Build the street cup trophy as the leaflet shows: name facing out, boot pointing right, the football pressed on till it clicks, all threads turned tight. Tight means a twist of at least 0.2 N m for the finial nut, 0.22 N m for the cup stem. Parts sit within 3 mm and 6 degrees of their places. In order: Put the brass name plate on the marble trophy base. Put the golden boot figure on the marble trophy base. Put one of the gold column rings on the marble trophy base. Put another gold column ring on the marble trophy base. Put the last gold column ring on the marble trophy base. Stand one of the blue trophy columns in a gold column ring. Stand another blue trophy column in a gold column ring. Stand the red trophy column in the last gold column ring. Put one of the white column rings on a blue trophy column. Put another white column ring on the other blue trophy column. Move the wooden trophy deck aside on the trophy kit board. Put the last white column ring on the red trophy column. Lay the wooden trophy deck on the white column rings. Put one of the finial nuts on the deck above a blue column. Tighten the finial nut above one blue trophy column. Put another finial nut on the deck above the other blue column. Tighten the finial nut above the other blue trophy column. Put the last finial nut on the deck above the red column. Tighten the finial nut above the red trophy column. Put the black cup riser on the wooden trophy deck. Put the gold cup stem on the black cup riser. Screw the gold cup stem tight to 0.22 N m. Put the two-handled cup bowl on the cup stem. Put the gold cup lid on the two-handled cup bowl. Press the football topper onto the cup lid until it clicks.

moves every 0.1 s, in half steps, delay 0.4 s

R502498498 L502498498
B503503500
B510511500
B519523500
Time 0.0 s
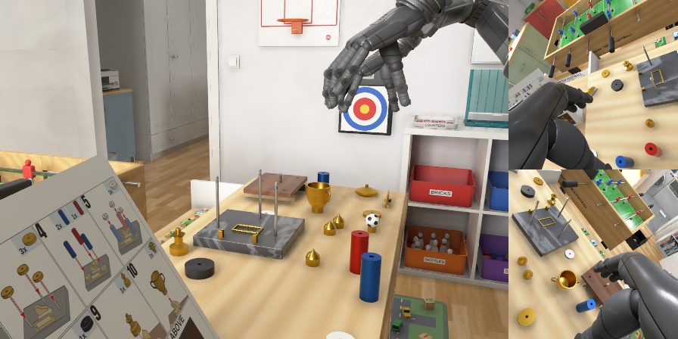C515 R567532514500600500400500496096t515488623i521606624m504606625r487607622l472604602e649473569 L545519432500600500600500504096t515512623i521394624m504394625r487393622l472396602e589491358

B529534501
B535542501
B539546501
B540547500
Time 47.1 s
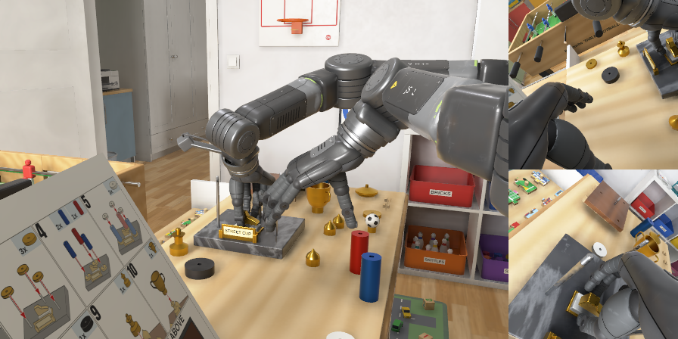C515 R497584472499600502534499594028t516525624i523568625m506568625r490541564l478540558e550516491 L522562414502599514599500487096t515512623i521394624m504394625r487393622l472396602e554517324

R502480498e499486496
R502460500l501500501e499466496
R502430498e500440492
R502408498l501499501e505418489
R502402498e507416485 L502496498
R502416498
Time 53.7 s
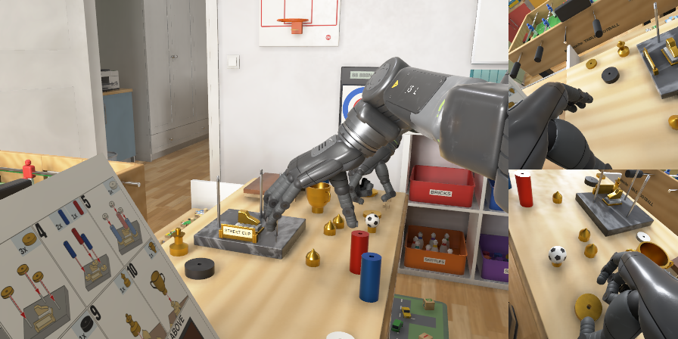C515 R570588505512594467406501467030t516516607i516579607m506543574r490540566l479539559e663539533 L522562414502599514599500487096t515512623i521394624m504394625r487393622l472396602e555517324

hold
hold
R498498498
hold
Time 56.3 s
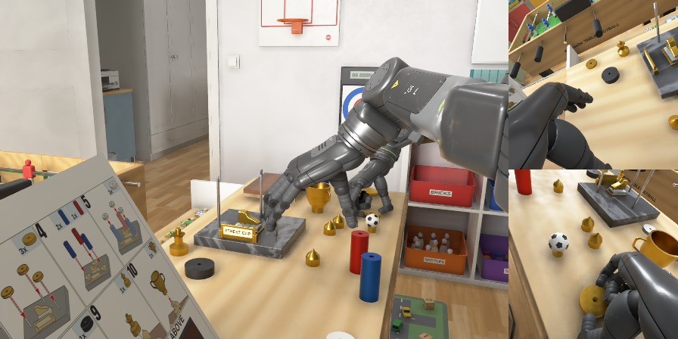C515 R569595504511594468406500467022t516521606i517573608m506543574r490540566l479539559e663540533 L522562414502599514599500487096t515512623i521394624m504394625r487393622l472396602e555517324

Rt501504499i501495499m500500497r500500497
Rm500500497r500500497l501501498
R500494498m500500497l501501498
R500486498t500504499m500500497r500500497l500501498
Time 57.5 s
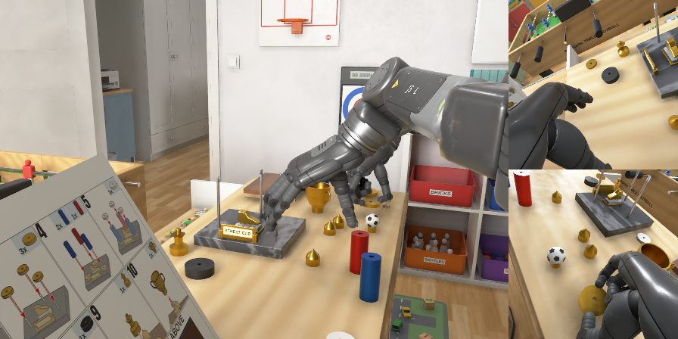C515 R565582503511594468406500465021t517521607i517572608m506544565r490541558l478541552e658538536 L523562414502599514599500487096t515512623i521394624m504394625r487393622l472396602e555516324

R400450462500488500500
R398458461500486500500
R396462459500486502500
R396466459500486502500
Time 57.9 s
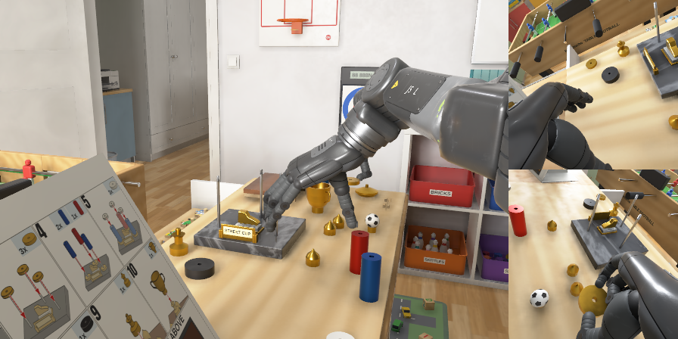C515 R550571497514594469409500459022t517521607i517572608m506544564r490543557l478541552e636528544 L522562414502599514599500487096t515512623i521394624m504394625r487393622l472396602e555517324

R396468459500486502500
R394470458500486502500
R393474458500488502500
R394478460500488500500
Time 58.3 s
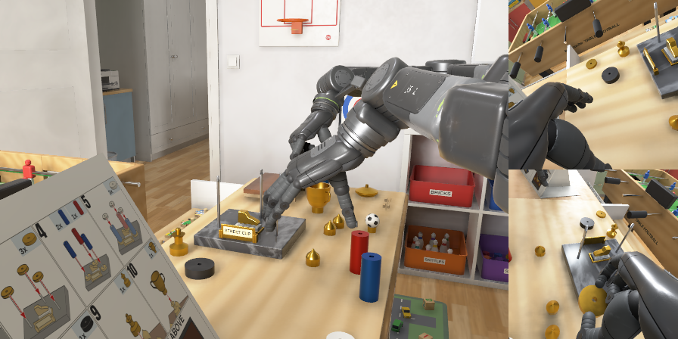C515 R530563490517594471413500450022t517521607i517572608m506544564r490543557l478541552e611513544 L522562414502599514599500487096t515512623i521394624m504394625r487393622l472396602e555517324

R394480460502486500500
R394482460502486502500
R400488462500488502500e396498416
R413496467500490502500e411512419
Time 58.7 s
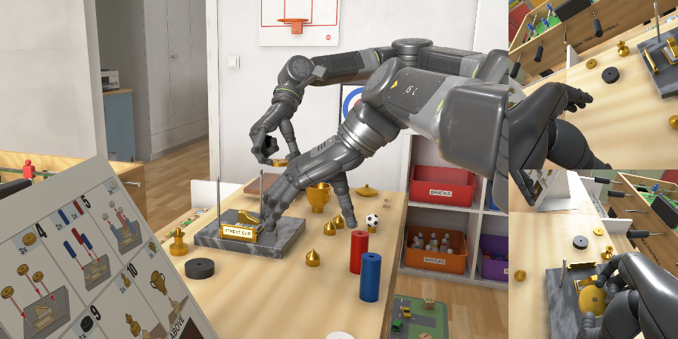C515 R509558482520594472418500442022t517521607i517572608m506544564r490543557l478541552e588504534 L522562414502599514599500487096t515512623i521394624m504394625r487393622l472396602e555516324

R442508477500492502500e438522439
R470516487e466530468
R491514496
hold
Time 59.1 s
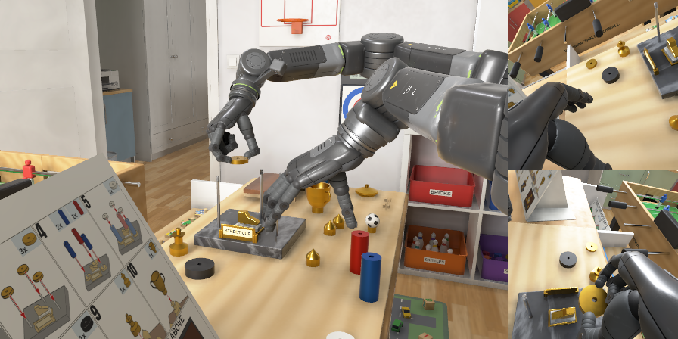C515 R489556475523594474424500435022t517521607i517572608m506544564r490543557l478541552e568504519 L522562414502599514599500487096t515512623i521394624m504394625r487393622l472396602e555517324

hold
R502496498502500500500
hold
hold
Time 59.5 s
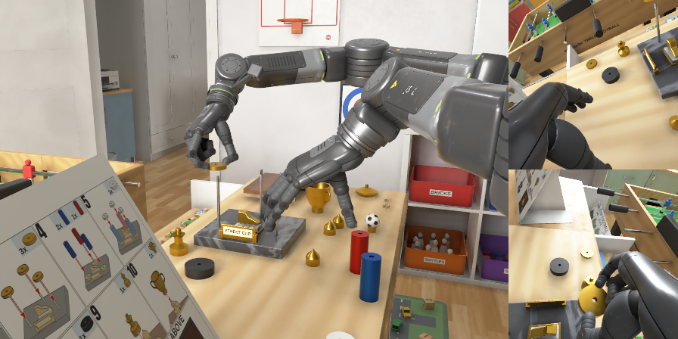C515 R482559473523594474426499433022t517521607i517572608m506544564r490543557l478541552e564508515 L522562414502599514599500487096t515512623i521394624m504394625r487393622l472396602e554516324

R505508503500500502500
R509518506498500502500
R509520504
R506512499
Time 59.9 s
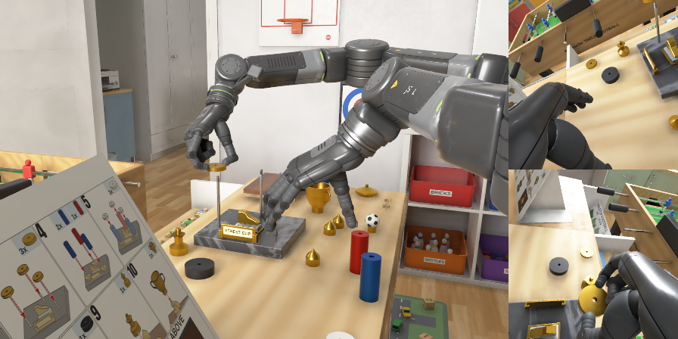C515 R482559473523594475426500433022t517521607i517572608m506544564r490543557l478541552e564508515 L522562414502599514599500487096t515512623i521394624m504394625r487393622l472396602e555516324

R502504498
R502504498
R502504498
R502506498
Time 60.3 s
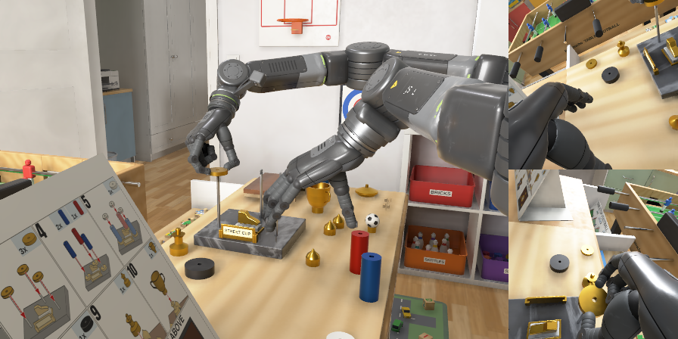C515 R483562474522594474426499433022t517521607i517572608m506544564r490543557l478541552e565510516 L522562414502599514599500487096t515512623i521394624m504394625r487393622l472396602e555517324

hold
hold
hold
hold
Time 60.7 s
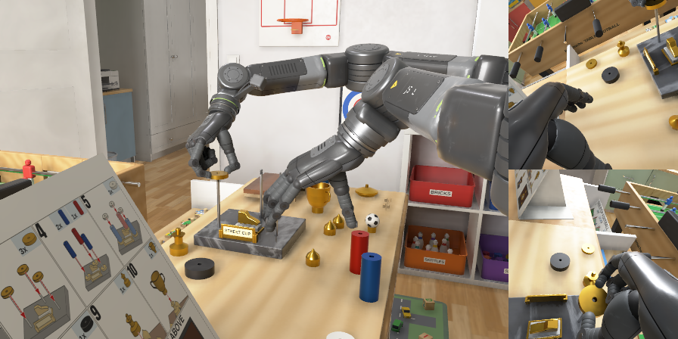C515 R483564474522594474426499433022t517521607i517572608m506544564r490543557l478541552e565510516 L522562414502599514599500487096t515512623i521394624m504394625r487393622l472396602e555516324

hold
R503496497
R505496497
hold
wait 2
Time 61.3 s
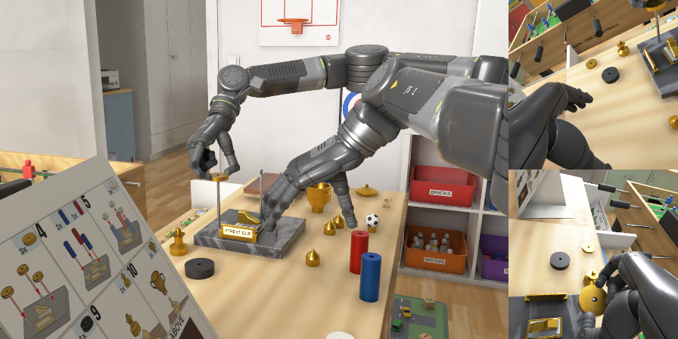C515 R483564474522594474426499433022t517521607i517572608m506544564r490543557l478541552e565511516 L522562414502599514599500487096t515512623i521394624m504394625r487393622l472396602e555516324

R500510498
R500526498
R500546498
R502556498
R502564498e495532493
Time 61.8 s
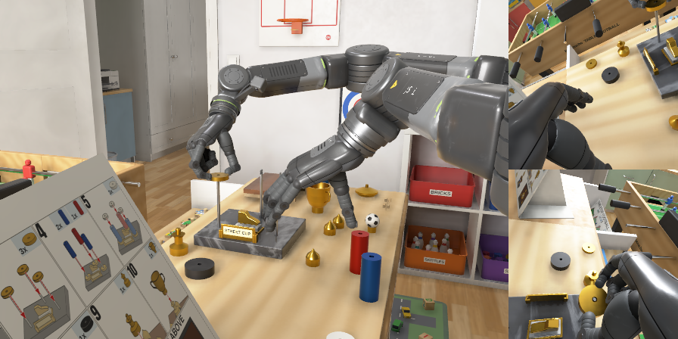C515 R483564474522594474426499433021t517521606i517572608m506544564r490543557l478541552e565511516 L522562414502599514599500487096t515512623i521394624m504394625r487393622l472396602e555516324

R502566498e494534490
R502564498e494542490
R502560498
R502548498
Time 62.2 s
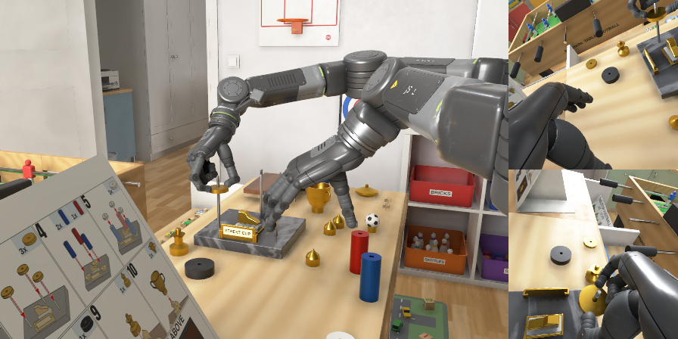C515 R483574474522594474426499433021t517521606i517572608m506544564r490543557l478541552e564516515 L522562414502599514599500487096t515512623i521394624m504394625r487393622l472396602e555517324

R502530498
R502516498
R502508498
hold
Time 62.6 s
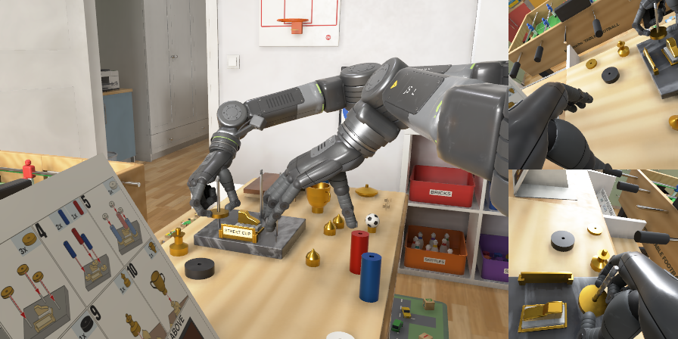C515 R483587474522594474426499433021t517521606i517572608m506544564r490543557l478541552e563524514 L522562414502599514599500487096t515512623i521394624m504394625r487393622l472396602e554517324

Rt499503499i501495498
hold
hold
Rt499502499i500497499 L506476491500506500500
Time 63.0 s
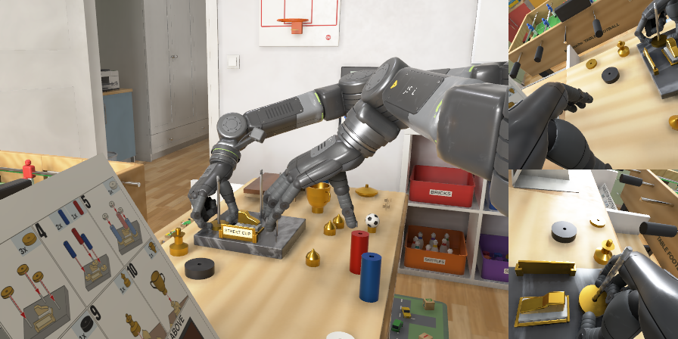C515 R483590474522594474426499433021t517521606i517572608m506544564r490543557l478541552e563525513 L522562414502599514599500487096t515512623i521394624m504394625r487393622l472396602e554517324

Rt501500500i500500501 L510452484500512500500
R502496498t500499500i500501500 L514422472500518500500e516458463
Rt500498500i500502500 L517408467500522500500e522450458
Rt499497500i500502500 L518396463500526500500e526448455
R502492498t499497500i500503500 L520394464500528500500
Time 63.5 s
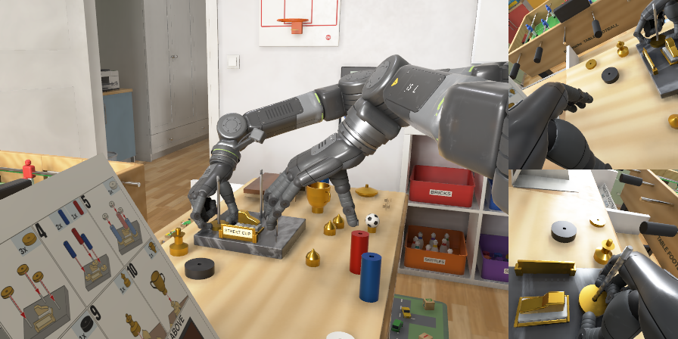C515 R483590474522594474426499433022t517521606i517572608m506544564r490543557l478541552e563525513 L523557412503599514598500482096t515512623i521394624m504394625r487393622l472396602e555515322

R502470498t499495502i499506501m500499504r500500502l500499502 L520392464500528500500
R502444498m500500506 L519392461500526500500
R502412498i499503501m500500506r500497504l501497504 L518394463500524500500
R503394497m500500506r500499503e506448510 L518400465500524500500
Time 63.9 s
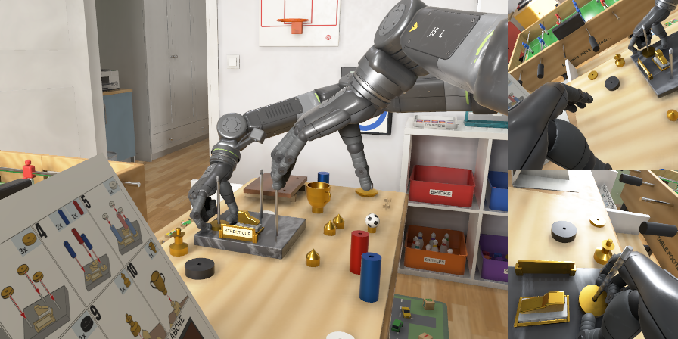C515 R483589474522594474426499433027t516518607i517575608m506544564r490543557l478541552e563525513 L527537405505599513594500465096t515512623i521394624m504394625r487393622l472396602e560505314

R501386496l501498503e505442505 L517418471500520498500
R501390496500502500500m500500503r500500502l500500502 L513438476500516498500
R494410489500508500500r500500502 L507466487
R488428479500518500500m500500501r500500502l500500501
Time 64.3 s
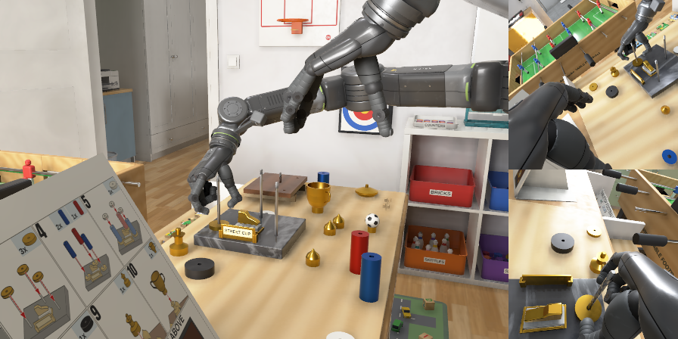C515 R483576474522594474426498433032t516515608i516579609m506544571r490541561l479539556e564518516 L530520399506599512588500452096t515512623i521394624m504394625r487393622l472396602e565499308

R481446467500528500500r500500502l500500501
R478458462500536500500r500500502l500500501
R475470458500538500500e498464489
R473476455500540500500r500499501l500501501 L503498497
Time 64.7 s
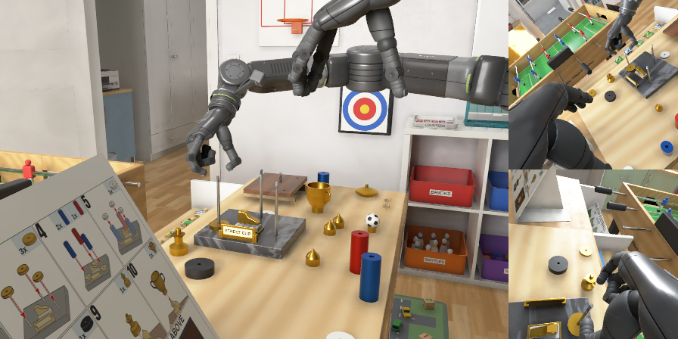C515 R482558472520594473422498437032t516515608i516579609m506544574r490541563l479538558e565509517 L531512396508599512584500446096t515512623i521394624m504394625r487393622l472396602e566496307

R473482455502540500500r500499501
R473486455502540500500
R473490455500540500500
R473494455500542500500
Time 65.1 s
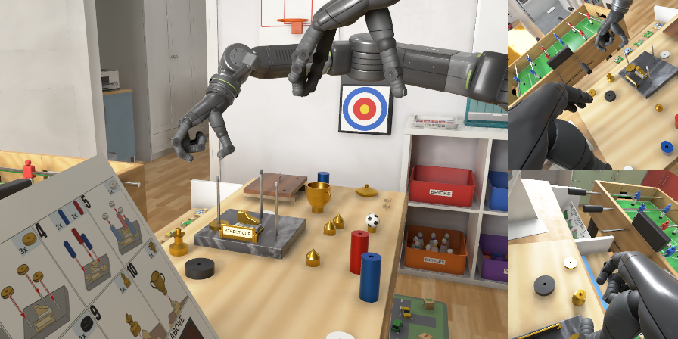C515 R476551463512594468408499461032t516515608i516579609m506544574r490541565l478539559e565502515 L531512396508599512584500446096t515512623i521394624m504394625r487393622l472396602e566496307

R475498456500542500500
R475500456500542500500e479464448
R475504456500540500500e475476445
R473508457500540500500e472488443
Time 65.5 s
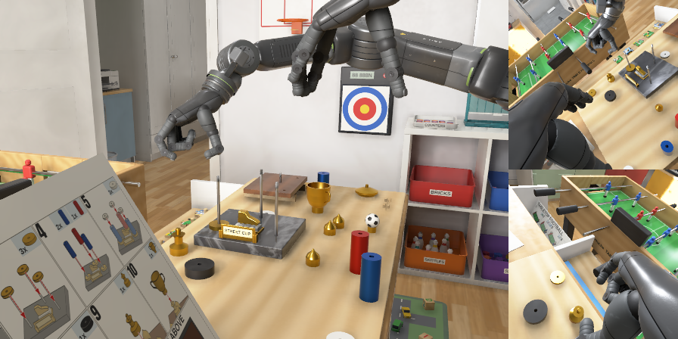C515 R470550456505594467401499484032t516515608i516579609m506544574r490540566l478539559e563495509 L531512396508599512584500446096t515512623i521394624m504394625r487393622l472396602e566496307

R473512457500542500500e470496440
R473516455500542500500e471504438
R473522455500542500500
R473530455500542500500e466528431
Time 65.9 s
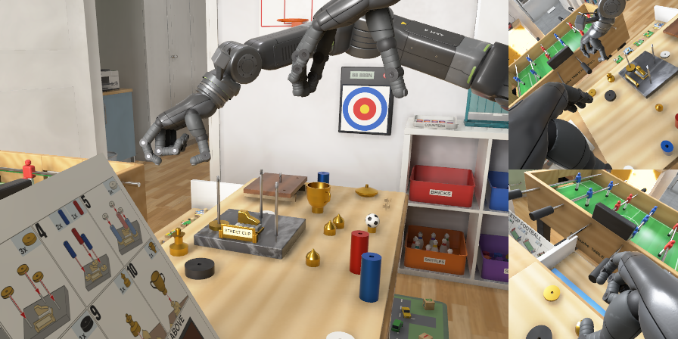C515 R464552446495594467401500514032t516515608i516579609m506544574r490540566l478539559e558490499 L531512396508599512584500446096t515512623i521394624m504394625r487393622l472396602e566496307

R473536455500542500500e466544433 Le502498498
R475550456500540500500e466556429
R475566458500538502500e468566421
R478586462500536502500e472588424
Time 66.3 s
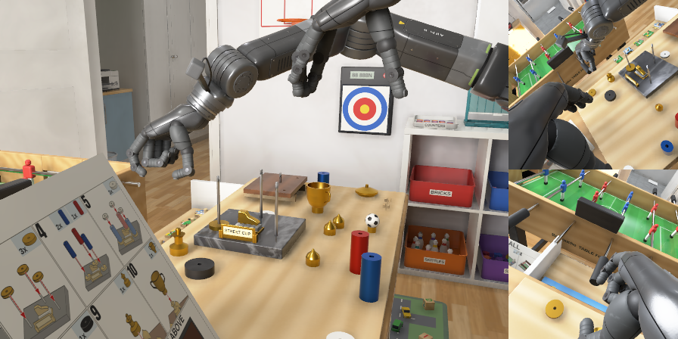C515 R458556439488594469407500537032t516515608i516579609m506544574r490540566l478539559e553491487 L531512396508599512584500446096t515512623i521394624m504394625r487393622l472396602e566496307

R484602472500526500500e479598438
R493606486500516500500
R499590496
R502562500
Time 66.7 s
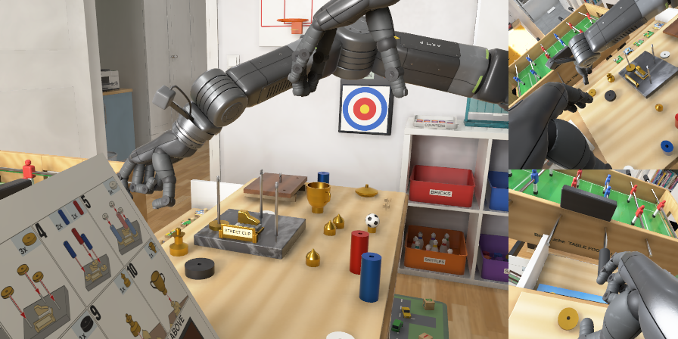C515 R452571430479594474421500562032t516515608i516579609m506544574r490540566l478539559e547504473 L531512396508599512584500446096t515512623i521394624m504394625r487393622l472396602e566495307

R502534500
hold
hold
hold
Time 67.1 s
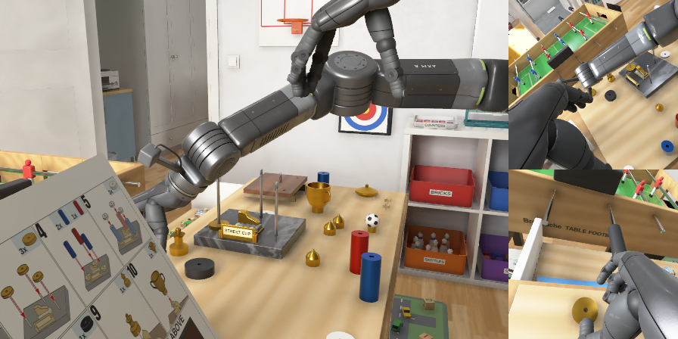C515 R451586429478594475424500565032t516515608i516579609m506544574r490540566l478539559e545517467 L531512396508599512584500446096t515512623i521394624m504394625r487393622l472396602e566496307

hold
hold
R503498505500502500500 L503498505
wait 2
L502498500
hold
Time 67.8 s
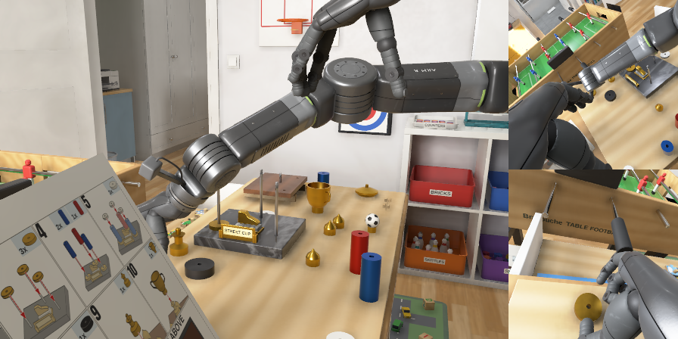C515 R451588429478594475424500565032t516515608i516579609m506544574r490540566l478539559e545519466 L531512396508599512584500446096t515512623i521394624m504394625r487393622l472396602e566496307

hold
R500516498t500502500i500498500
R500532498498498500500t500505499i500495499m500500498r500500498l501500499
R501536496t500502500i500498500m500499500r499500500l501500500
R500520498t500503499i500497499m500500498r500500498l501500499
R502508498500500502500t500498499i500503499m500500501r500500501l500500501
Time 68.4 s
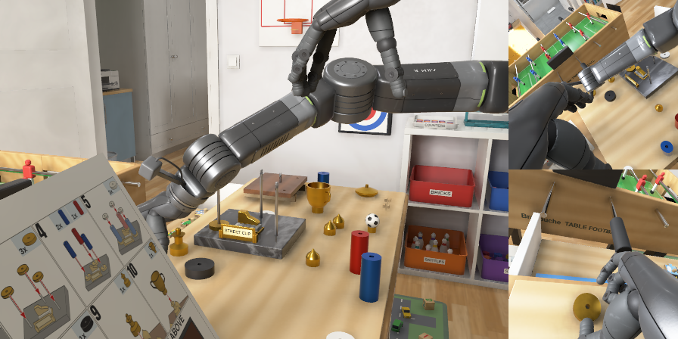C515 R451588429478594475425500566032t516515608i516579609m506544574r490540566l478539559e545519466 L531512396508599512584500446096t515512623i521394624m504394625r487393622l472396602e566496307

R504502501
hold
hold
hold
